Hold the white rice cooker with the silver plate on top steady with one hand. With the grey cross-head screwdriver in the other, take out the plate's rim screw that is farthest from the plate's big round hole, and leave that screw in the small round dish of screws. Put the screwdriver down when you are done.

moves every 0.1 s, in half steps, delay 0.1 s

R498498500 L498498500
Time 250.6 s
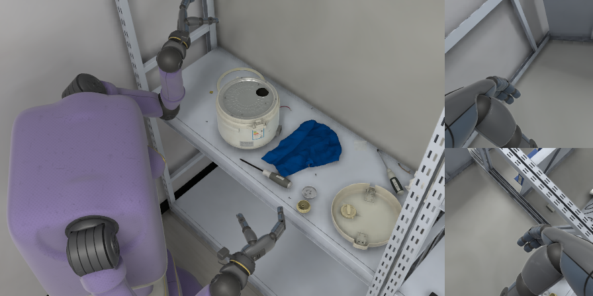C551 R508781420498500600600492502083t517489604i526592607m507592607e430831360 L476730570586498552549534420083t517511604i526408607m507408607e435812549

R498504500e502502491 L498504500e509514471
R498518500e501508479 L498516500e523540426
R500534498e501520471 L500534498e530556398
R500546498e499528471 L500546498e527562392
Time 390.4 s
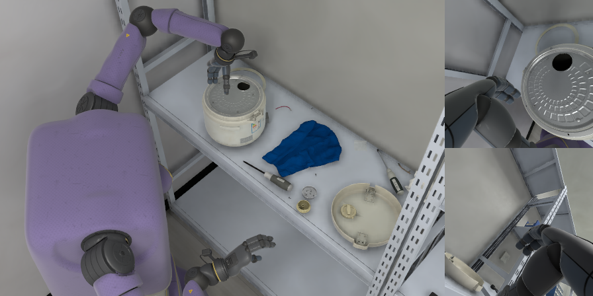C551 R510829420587542525540409512068t517498606i526582606m507582606e452814333 L480793554491590458548467419083t517511604i526408607m507408607e424745577

L453520567494476500500e446530538
L465528548496482501500e463526526
L482538525498490500500e484530518
L494548508e499526511
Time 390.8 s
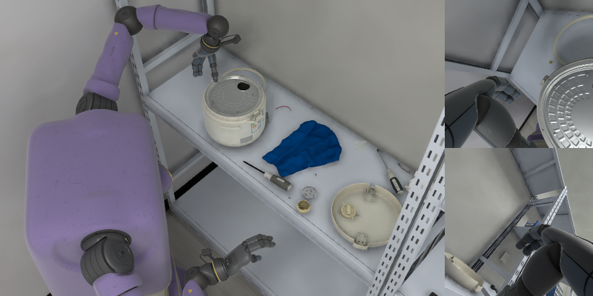C551 R510829420587542525540409512068t517498606i526582606m507582606e452814333 L470798569500588452562462431083t517511604i526408607m507408607e412752586

L500552500500498500500
L501552498
L501546498
L499540496
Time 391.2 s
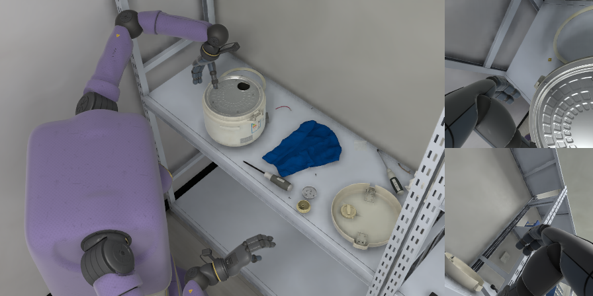C551 R510829420587542525540409512068t517498606i526582606m507582606e452814333 L470809570501587451564462433083t517511604i526408607m507408607e411757588

L499526496
L500516498
hold
hold
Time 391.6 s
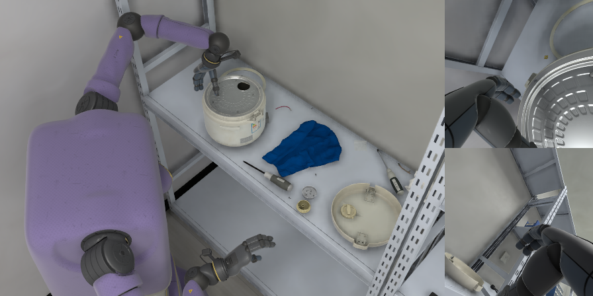C551 R510829420587542525540409512068t517498606i526582606m507582606e452814333 L471816570501587452564462433083t517511604i526408607m507408607e412759588

hold
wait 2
L499498496
hold
hold
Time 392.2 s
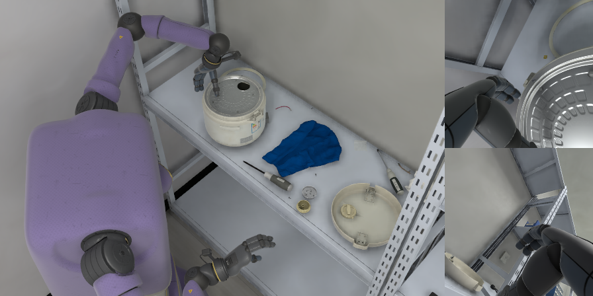C551 R510829420587542525540409512068t517498606i526582606m507582606e452814333 L471816569501587452564462433083t517511604i526408607m507408607e413759588

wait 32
L501496498
L503496495
L509498494
L513498495
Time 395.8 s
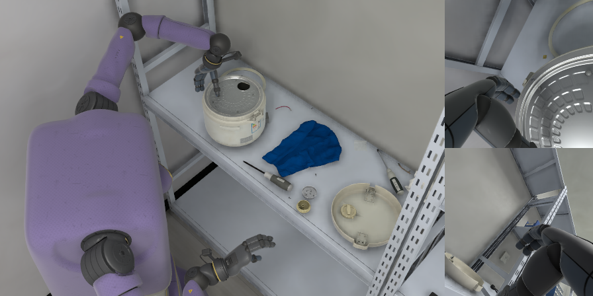C551 R510829420587542525540409512068t517498606i526582606m507582606e452814333 L472816569501587451564462433083t517511604i526408607m507408607e413759588

L517498496
L517498496
L518500498
L521498501
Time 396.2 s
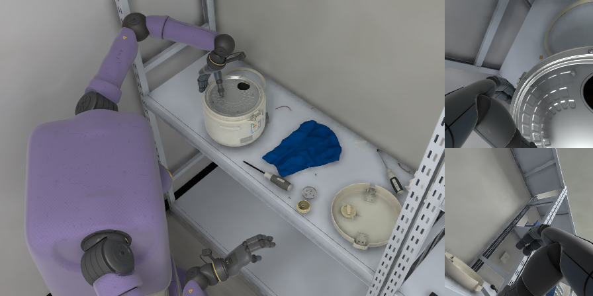C551 R510829420587542525540409512068t517498606i526582606m507582606e452814333 L475816568500587452564463433083t517511604i526407606m507407606e417758586

L523500501
L523500501i500503501
L522500499i500504501
L520500497i500505501e520496489
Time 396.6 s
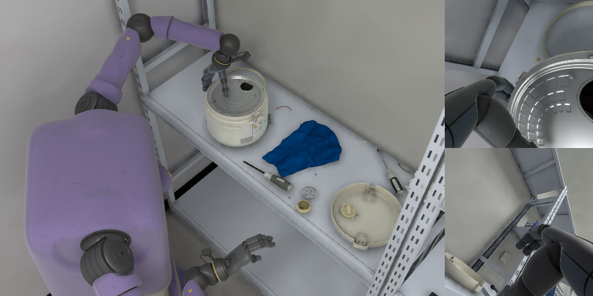C551 R510829420587542525540409512068t517498606i526582606m507582606e452814333 L479816569500588452565463433083t517511604i526405606m507405606e421758584

L514500497i500506501e512492491
L510500498i500507501e509496494
Li500507502
Li500507502
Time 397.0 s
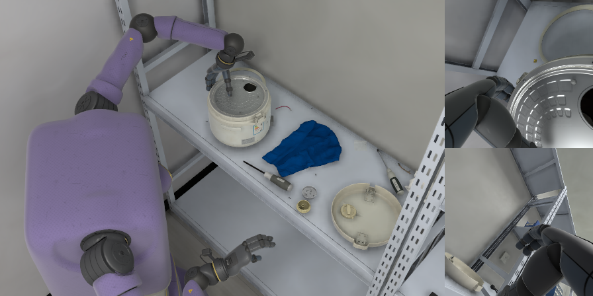C551 R510829420587542525540409512068t517498606i526582606m507582606e452814333 L482816570500588452565463433083t517511604i526405606m507405606e424757583

L501498496i500507502
Li500507501
Li500506501
hold
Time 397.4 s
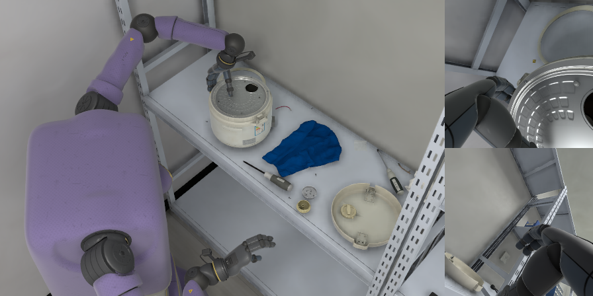C551 R510829420587542525540409512068t517498606i526582606m507582606e452814333 L482816570500588452564463433083t517511604i526408607m507408607e424757583

hold
hold
hold
Lm500499500
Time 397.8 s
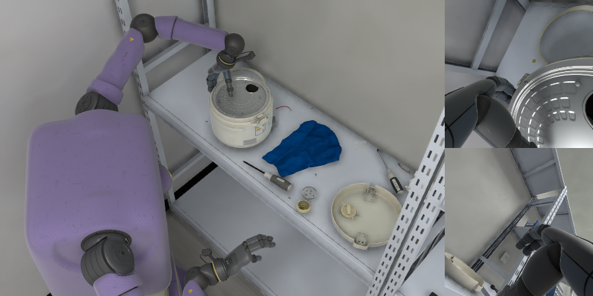C551 R510829420587542525540409512068t517498606i526582606m507582606e452814333 L483816569500588452564463433083t517511604i526409607m507409607e424757583

Li500504501
hold
Li500503501
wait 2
Li500502500
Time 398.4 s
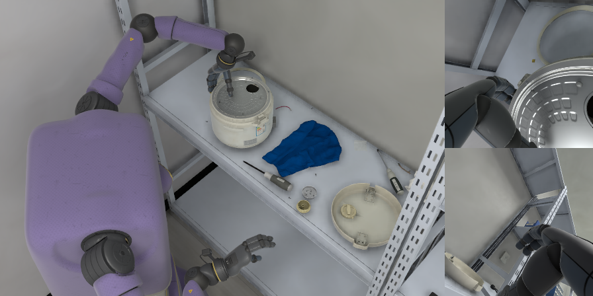C551 R510829420587542525540409512068t517498606i526582606m507582606e452814333 L483816569501587452564462433083t517511604i526410607m507410607e424757583

hold
hold
Li500501500
hold
Li500500499
Li500499500
hold
Li500499500
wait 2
L500498500
L502498500
L508498498
L510498500
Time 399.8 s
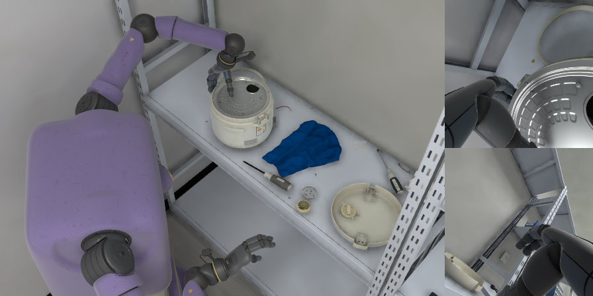C551 R510829420587542525540409512068t517498606i526582606m507582606e452814333 L483817569501587452564462433083t517511604i526408607m507408607e425757582

L515498501
L518498500
L520498497i500502500
L520500497
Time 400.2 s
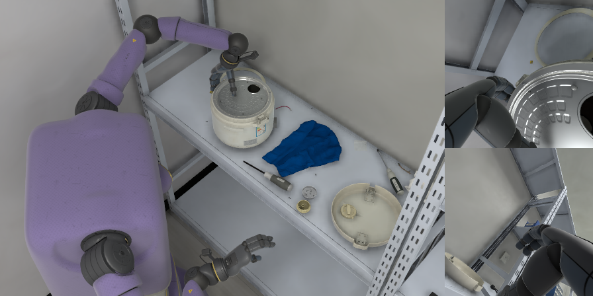C551 R510829420587542525540409512068t517498606i526582606m507582606e452814333 L486817570500588452564463433083t517511604i526405606m507405606e428757580

L519500495i500505501
L517500496i500506501
L513500495
L509498494i500507502
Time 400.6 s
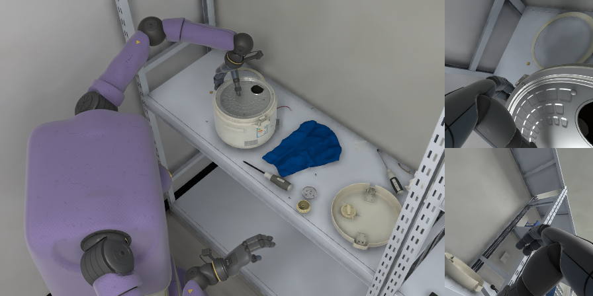C551 R510829420587542525540409512068t517498606i526582606m507582606e452814333 L489817570500588452565463433083t517511604i526404605m507404605e430758579

L505498495i500508502
Li500508502
Li500508502
hold
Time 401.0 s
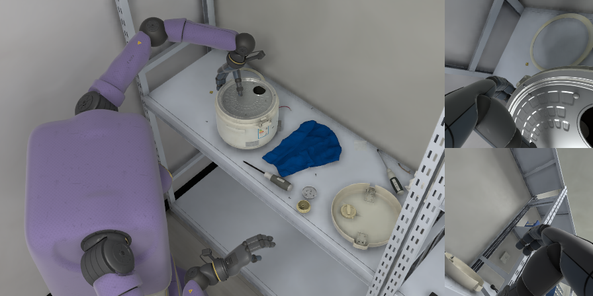C551 R510829420587542525540409512068t517498606i526582606m507582606e452814333 L491817570500588452564463433083t517511604i526407606m507407606e431758578

Li500507501
hold
L496498499
L493494504
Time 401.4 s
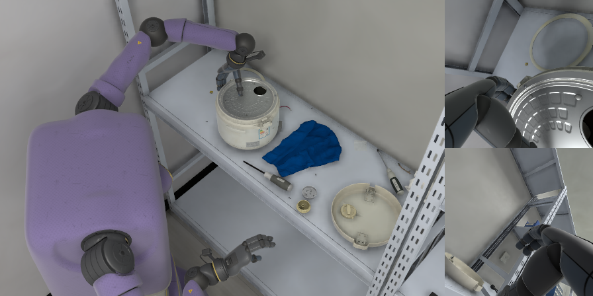C551 R510829420587542525540409512068t517498606i526582606m507582606e452814333 L491817570500588452564463433083t517511604i526408607m507408607e431758578

L488490509
L486480512i500503500
L486466510i500499500
L487454507i500498499
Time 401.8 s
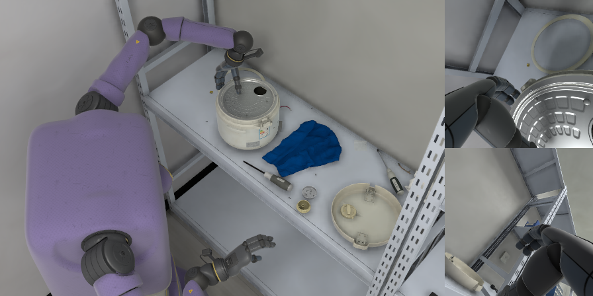C551 R510829420587542525540409512068t517498606i526582606m507582606e452814333 L489815572501587452564462433083t517511604i526411607m507411607e429757580

L491442498
L497432488i500499500
L501426477e509464479
L503426470
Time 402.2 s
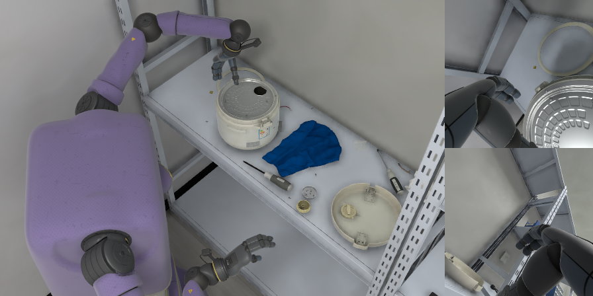C551 R510829420587542525540409512068t517498606i526582606m507582606e452814333 L488804572501587451564462433083t517511604i526408607m507408607e427753579

L504432468
L504444474
L503460481
L499476488
